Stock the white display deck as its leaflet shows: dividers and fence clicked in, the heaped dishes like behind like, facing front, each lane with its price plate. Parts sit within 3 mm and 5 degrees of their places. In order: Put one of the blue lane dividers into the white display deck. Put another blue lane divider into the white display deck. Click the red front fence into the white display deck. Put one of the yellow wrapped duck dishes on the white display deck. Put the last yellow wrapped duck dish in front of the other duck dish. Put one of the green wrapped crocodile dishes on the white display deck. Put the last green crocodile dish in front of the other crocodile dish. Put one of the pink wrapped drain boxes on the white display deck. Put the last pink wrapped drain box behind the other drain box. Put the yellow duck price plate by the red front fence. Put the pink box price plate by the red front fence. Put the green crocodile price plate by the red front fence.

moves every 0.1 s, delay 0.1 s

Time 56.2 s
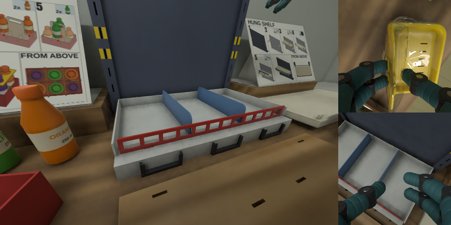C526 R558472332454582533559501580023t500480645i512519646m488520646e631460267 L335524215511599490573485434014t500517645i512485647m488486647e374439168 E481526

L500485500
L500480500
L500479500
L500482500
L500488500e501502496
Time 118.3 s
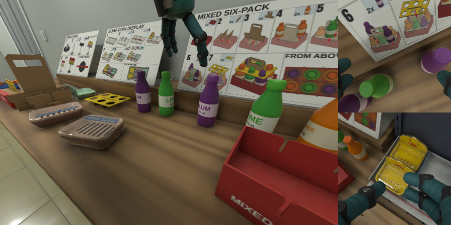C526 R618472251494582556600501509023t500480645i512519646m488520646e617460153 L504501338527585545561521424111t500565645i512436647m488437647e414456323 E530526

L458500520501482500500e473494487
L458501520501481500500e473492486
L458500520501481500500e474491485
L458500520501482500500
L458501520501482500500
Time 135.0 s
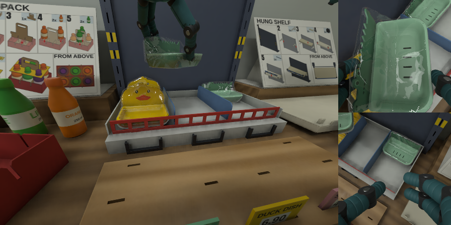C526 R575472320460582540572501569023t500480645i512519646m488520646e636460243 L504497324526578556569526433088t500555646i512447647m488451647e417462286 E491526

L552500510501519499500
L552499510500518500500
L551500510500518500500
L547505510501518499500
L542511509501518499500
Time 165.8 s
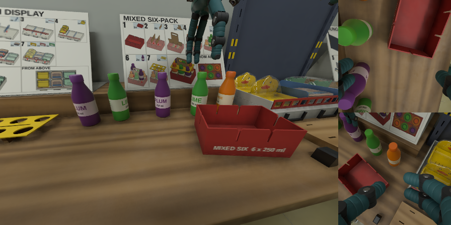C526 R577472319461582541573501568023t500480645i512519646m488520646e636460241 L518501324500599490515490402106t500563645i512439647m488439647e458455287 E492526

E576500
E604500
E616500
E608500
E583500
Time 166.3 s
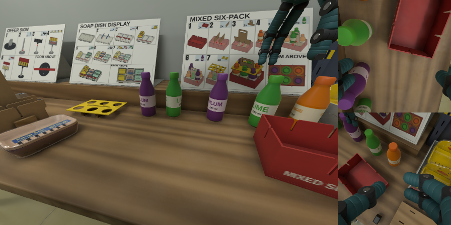C526 R612472269485582555597501525023t500480645i512519646m488520646e627460172 L563501302495599491465490407106t500563645i512439647m488439647e493455299 E521526

hold
hold
hold
hold
hold
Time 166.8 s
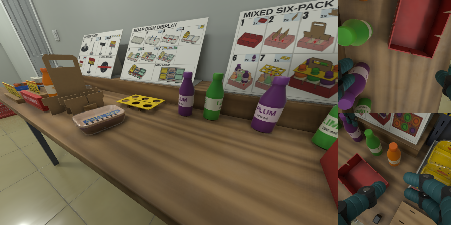C526 R618472250495582556600501508023t500480645i512519646m488520646e616460151 L575501289494599492450490414106t500563645i512439647m488439647e505455298 E530526

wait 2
L487500504500496499500t500506501i500493500m500493500
L472500508500492499500
L459501513500489498500t500505500m500494500
L452501515500487498500
L449500515500486498500
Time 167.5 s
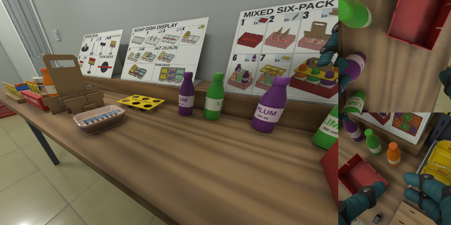C526 R618472250495582556600501508023t500480645i512519646m488520646e616460151 L562501293498600492461492408119t500569646i512432647m488432647e488457314 E530526

L449500515500486499500
L448501515499486499500
L448501515499486498500
L448500515500486498500
L449500515501486499500
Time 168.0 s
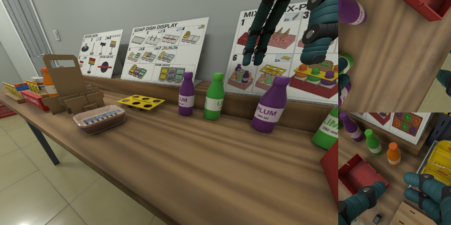C526 R618472250495582557600501508023t500480645i512519646m488520646e616460151 L534502301504600493486493401120t500569645i512432647m488432647e458460327 E530526

L449501515501486499500
L449501515500486499500
L448501515500486499500
L449500515501487499500
L449500515501487499500e440491486
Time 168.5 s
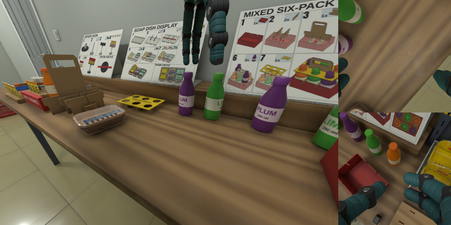C526 R618472250495582557600501508023t500480645i512519646m488520646e616460151 L506502310509599496513495401120t500569645i512432647m488432647e426459327 E530526

L449500515501486499500e441488480
L449501514501486499500e442487474
L449501515502486499500e443484468
L449500515502486499500e447479461
L449500515502486499500e451475455
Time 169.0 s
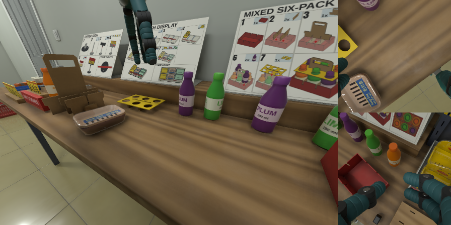C526 R618472250495582557600501508023t500480645i512519646m488520646e616460151 L478502318512599502538497408120t500569645i512432647m488432647e394450311 E530526

L449501514502486499500
L450502514502486499500
L452509514502485500500
L456517513502483500500
L466530510502484499500
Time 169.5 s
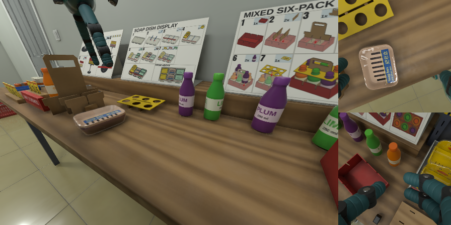C526 R618472250495582556600501508023t500480645i512519646m488520646e616460151 L452505326512599509562499421120t500569645i512432647m488432647e377436286 E530526

L477538507502486499500
L488535503502492500500
L496526501
L500514500
L501505500500500500500
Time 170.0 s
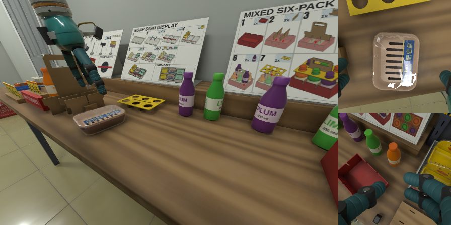C526 R618472250495582556600501508023t500480645i512519646m488520646e616460151 L443521328511598513574501433120t500569645i512432647m488432647e377435284 E530526

hold
hold
L499513498499500500500
L499526497498499500500
L500531497
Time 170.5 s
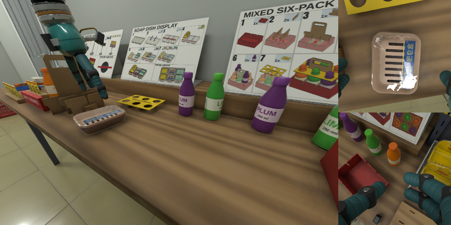C526 R618472250495582556600501508023t500480645i512519646m488520646e616460151 L443526328511599512574500433120t500569645i512432647m488432647e378437287 E530526

L500529499
L500527499
L500523500
L500513500
L500504500
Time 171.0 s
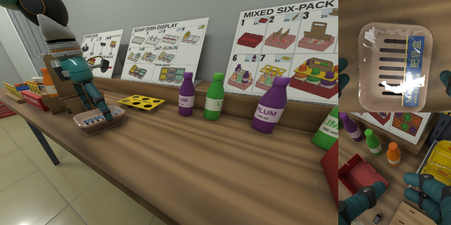C526 R618472250495582556600501508023t500480645i512519646m488520646e616460151 L443540327511599512575499433120t500569645i512432647m488432647e379442293 E530526

hold
hold
Lt500494500i500505500m500505500
hold
Lm500505500
Lt500498500i500504500m500505500
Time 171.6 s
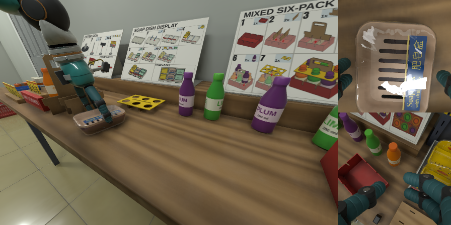C526 R618472250495582556600501508023t500480645i512519646m488520646e616460151 L443540327511599512575499433107t500563646i512438647m488439647e379442293 E530526

Lt500499500i500504500m500505500
Lt500498500i500504500m500505500
Lt500497500i500504500m500505500
Lt500497500i500505500m500505500
Lt500497500m500505500
Lt500497500i500505500m500505500
Lt500502500i500505500m500499500
Li500505500m500499500
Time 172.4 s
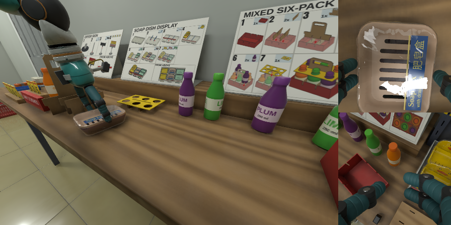C526 R618472250495582556600501508023t500480645i512519646m488520646e616460151 L443540327511599512575499433098t500560645i512445647m488445646e379442292 E530526

Lt500493501i500503501m500505501
Lt500484501i500507501m500511501
Lt500478501i500511501m500515501
Li500513500
Li500515500m500516500
hold
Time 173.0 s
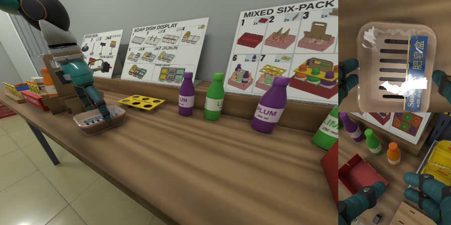C526 R618472250495582556600501508023t500480645i512519646m488520646e616460151 L443540327511599512575499433094t500558646i512446647m488446647e379442292 E530526

L500496500i500514500
L500487500
L500477500
L500469500
L500464500e495490484
L500462499
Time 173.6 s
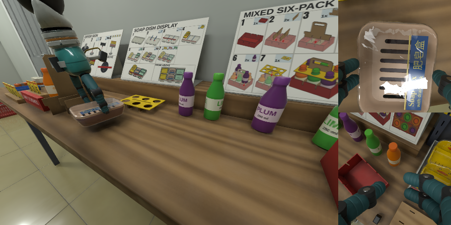C526 R618472250495582556600501508023t500480645i512519646m488520646e616460151 L443529327511599512575500433094t500558646i512447647m488446647e378437286 E530526

L500462499
L500462500
L500462500
L500462500
L500465500
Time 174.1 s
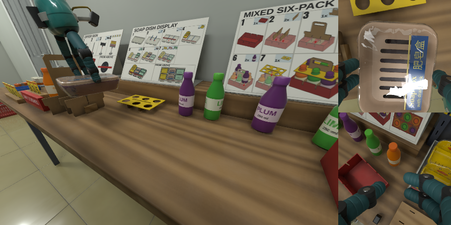C526 R618472250495582556600501508023t500480645i512519646m488520646e616460151 L443508327511599512575500433094t500559646i512447647m488446647e376433279 E530526

L500471500
L500481500
L500492500
hold
hold
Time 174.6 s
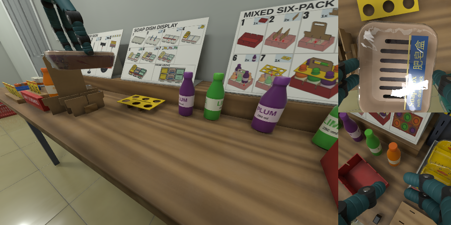C526 R618472250495582556600501508023t500480645i512519646m488520646e616460151 L443497327511599512575499433094t500558646i512447647m488446647e375432277 E530526

B500499500
B500498500
B501496500
B502493500
B502491500
B502489500
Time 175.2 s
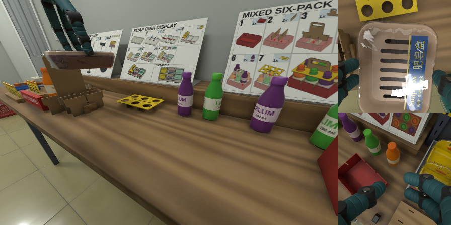C526 R618472250495582556600501508023t500480645i512519646m488520646e617460151 L443498327511599512575499433094t500558646i512447647m488446647e376432277 E530526

B503487500
B503485500
B503483500
B504481500
B505478500
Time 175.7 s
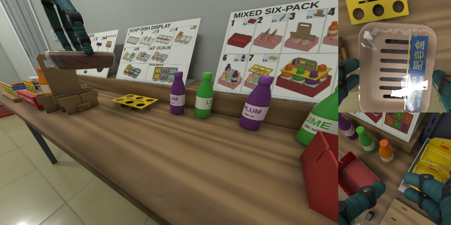C526 R618472250495582556600501508023t500480645i512519646m488520646e617460151 L443498327511599512575499433094t500558646i512447647m488446647e376432277 E530526

B505476501
B505475501
B505474500
B506472500
B506470500
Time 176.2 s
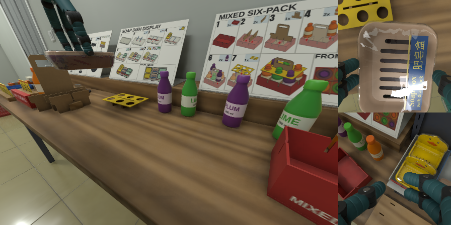C526 R618472250495582556600501508023t500480645i512519646m488520646e618460151 L443497327511599512575499433094t500559646i512447647m488446647e377432277 E530526

B506469500
B507467500
B507466501
B507465501
B508464500
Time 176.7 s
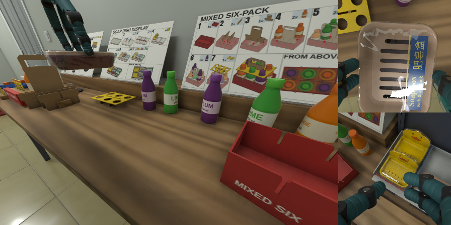C526 R618472250495582556600501508023t500480645i512519646m488520646e618460151 L443497327511599512575499433094t500558646i512447647m488446647e377432276 E530526

B508463500
B508462500
B508461500
B508460500
B508460501
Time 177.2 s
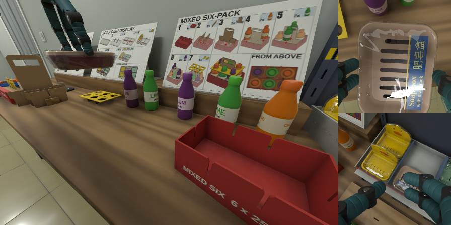C526 R618472250495582556600501508023t500480645i512519646m488520646e618460151 L443497327511599512575499433094t500559646i512447647m488446647e377432276 E530526

B508460501
B508460500
B508460500
B508459500
B509459500
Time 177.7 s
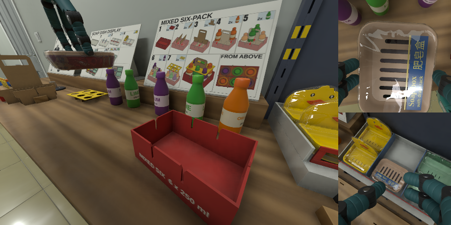C526 R618472250495582556600501508023t500480645i512519646m488520646e619460151 L443497327511599512575499433094t500559646i512447647m488446647e377432276 E530526

B509460500
B508461501
B508461501
B508462500
B508462500
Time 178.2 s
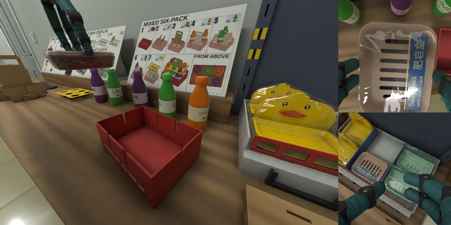C526 R618472250495582556600501508023t500480645i512519646m488520646e618460151 L443497327511599512575499433094t500559646i512447647m488446647e377432277 E530526

B507463500
B507464501
B507466500
B507467500
L500500501 B507468500
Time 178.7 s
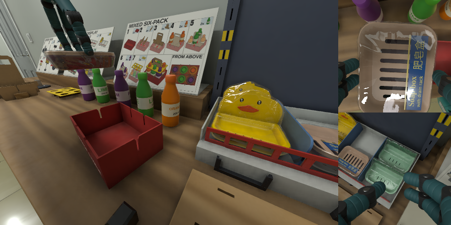C526 R618472250495582556600501508023t500480645i512519646m488520646e618460151 L443497327511599512575499433094t500559646i512447647m488446647e377432277 E530526

B506469501
B506471500
B506472500
B505474500
B505476501
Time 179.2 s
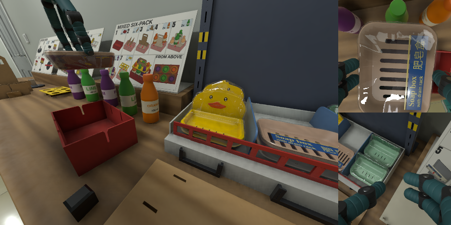C526 R618472250495582556600501508023t500480645i512519646m488520646e618460151 L443497327511599512575499433094t500559646i512447647m488446647e376432277 E530526

B505478500
B504480500
B503482500
B503484500
B503486500
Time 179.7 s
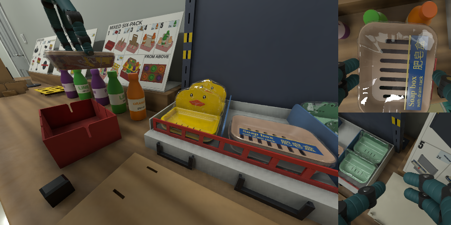C526 R618472250495582556600501508023t500480645i512519646m488520646e617460151 L443497327511599512575499433094t500559646i512447647m488446647e376432277 E530526

B503488500
B502490500
B502492500
B501494500
hold
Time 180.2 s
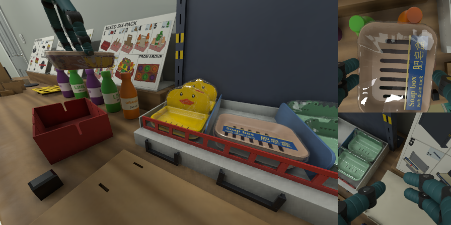C526 R618472250495582556600501508023t500480645i512519646m488520646e616460151 L443497327511599512575500433094t500559646i512447647m488446647e375432277 E530526

hold
hold
E496500
E476500
E445500
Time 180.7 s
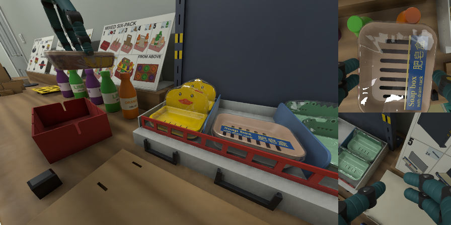C526 R618472251494582556600501509023t500480645i512519646m488520646e617460152 L442497326511599512575499434094t500559646i512447647m488446647e375432276 E530526

E413500
E391500
E388500
E404500
E436500
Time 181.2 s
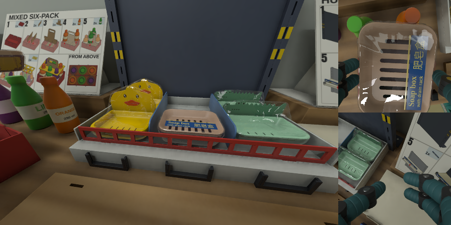C526 R592472304469582547584501554023t500480645i512519646m488520646e637460217 L401497289504599516597499477094t500559646i512447647m488446647e365432213 E502526

hold
hold
hold
hold
hold
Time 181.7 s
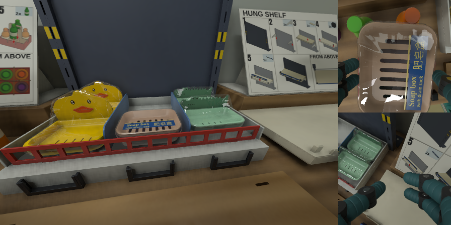C526 R578472318461582541574501567023t500480645i512519646m488520646e637460240 L392497272502599516600499493094t500559646i512447647m488446647e369432191 E493526

hold
L512500508500505500500
L524500516500510500500
L535500523500514499500
L541500527500516499500
L544500529500517499500
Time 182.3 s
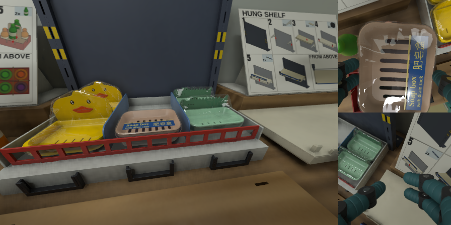C526 R578472318461582541574501567023t500480645i512519646m488520646e637460240 L406497281506599516597499474094t500558646i512447647m488446647e363441208 E493526

L544500530500518500500
L545500530500518500500e505529566
L545500529500518499500
L545499529500518499500
L545499529500518499500
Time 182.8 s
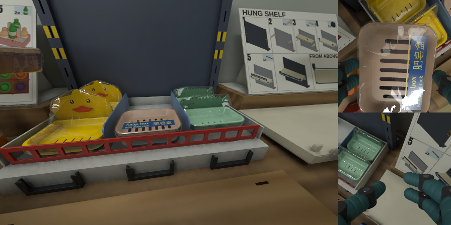C526 R578472319461582541574501567023t500480645i512519646m488520646e637460240 L430497297511599512582497443094t500559646i512447647m488446647e367456244 E493526

L544500529500517499500
L544501529500517499500
L545500530500518499500
L545500529500518500500
L545500529500518500500
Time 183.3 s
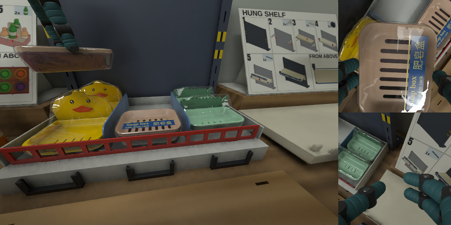C526 R578472319462583541574501567023t500480645i512519646m488520646e637460240 L455497313516599506559496419094t500559646i512447647m488446647e386462270 E493526

L544500529500518499500
L543502528501518499500
L540506526501517499500
L531511521500516499500
L522517515500514500500
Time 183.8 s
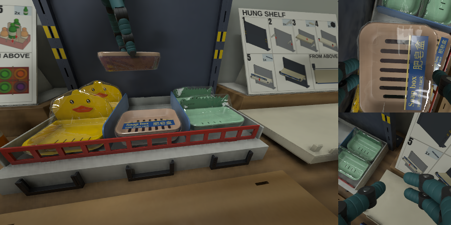C526 R578472319461582541574501567023t500480645i512519646m488520646e637460240 L476500327518598500529494405094t500559646i512447647m488446647e409464284 E493526

L514521510501512500500
L509524506501510499500
L505525504500506499500
L502523502500502500500
L501513500
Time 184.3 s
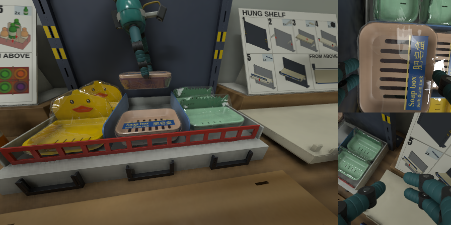C526 R578472319461582541574501567023t500480645i512519646m488520646e637460240 L481512330518598497515494401094t500559646i512447647m488446647e414470286 E493526

hold
L500500500
hold
L500502501
L500510501
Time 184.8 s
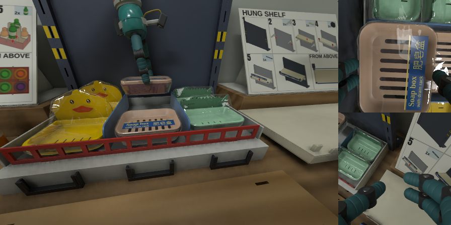C526 R578472319461582541574501567023t500480645i512519646m488520646e637460240 L481514331518598497515495401094t500559646i512447647m488446647e414470286 E493526

L501520501
L501527501
L500529501
L499524500
L500516500
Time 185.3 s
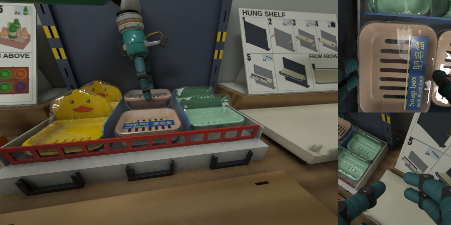C526 R578472319461582541574501567023t500480645i512519646m488520646e637460240 L481527331518598497515494401094t500559646i512447647m488446647e414477285 E493526

L500508500
hold
hold
L500501499499500501500
L501501498
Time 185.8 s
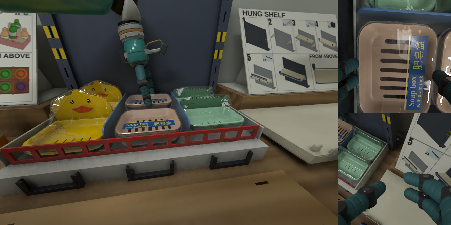C526 R578472319461582541574501567023t500480645i512519646m488520646e637460240 L481529331517598497515495401094t500559646i512447647m488446647e414478285 E493526

hold
L500502499499501500500
hold
hold
Lt500486501i500510501m500512501
Lt500495500i500503500m500504500
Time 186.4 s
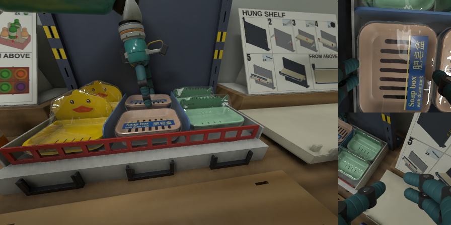C526 R578472319461582541574501567023t500480645i512519646m488520646e637460240 L481529331517599497514495401095t500559646i512447647m488446646e414478286 E493526

Lt500501500i500499500m500499500
Lt500502500i500498500m500498500
Lt500503500i500497500m500496500
Lt500503500i500496500m500495500
Li500494500m500492500
